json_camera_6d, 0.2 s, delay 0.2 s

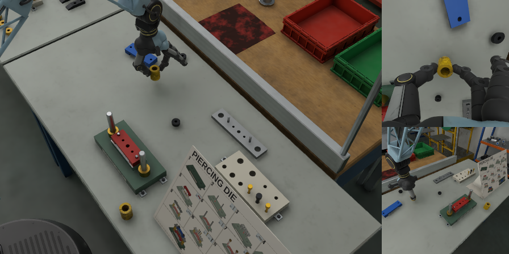R -134 -216 1633, 4 59 81, 88 -40 25, 29, tips 0 -28 175, 30 108 169, 0 24 178, -30 108 169. Base. Camera 2118, 0 -59 -80
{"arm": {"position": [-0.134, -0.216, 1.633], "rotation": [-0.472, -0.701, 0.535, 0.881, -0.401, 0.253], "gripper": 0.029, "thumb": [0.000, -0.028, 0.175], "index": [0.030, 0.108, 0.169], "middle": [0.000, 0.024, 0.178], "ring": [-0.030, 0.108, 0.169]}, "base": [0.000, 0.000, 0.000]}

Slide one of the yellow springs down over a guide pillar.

{"arm": {"position": [-0.156, -0.229, 1.536], "rotation": [-0.468, -0.703, 0.535, 0.883, -0.395, 0.254], "gripper": 0.014, "thumb": [0.000, -0.010, 0.169], "index": [0.030, 0.099, 0.175], "middle": [0.000, -0.004, 0.167], "ring": [-0.030, 0.099, 0.175]}, "base": [0.000, 0.000, 0.000]}
